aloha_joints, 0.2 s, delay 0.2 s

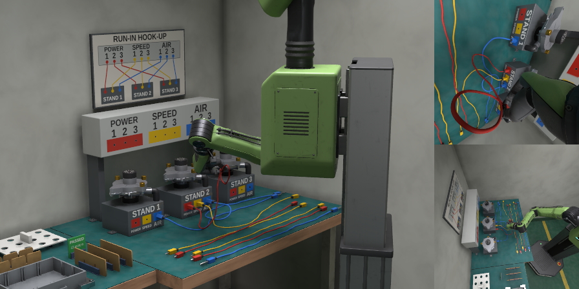R joints 1 48 117 -113 -19, 349 -508 193, -51 -75 -43, 80 -24 -54, 2, tips 12 34 125, 16 56 126, 7 45 62, -10 43 56. Torso joints 714. Base. Camera -121 1552 733, 22 -95 -21, -97 -23 -1
[0.024, 0.836, 2.038, -1.980, -0.327, 0.02, 0.012, 0.034, 0.125, 0.016, 0.056, 0.126, 0.007, 0.045, 0.062, -0.010, 0.043, 0.056, 0.714, 0.000, 0.000, 0.000]

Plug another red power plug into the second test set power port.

[0.032, 0.834, 2.035, -1.976, -0.333, 0.00, 0.014, 0.050, 0.120, 0.019, 0.041, 0.120, 0.007, 0.045, 0.063, -0.010, 0.043, 0.056, 0.714, 0.000, 0.000, 0.002]
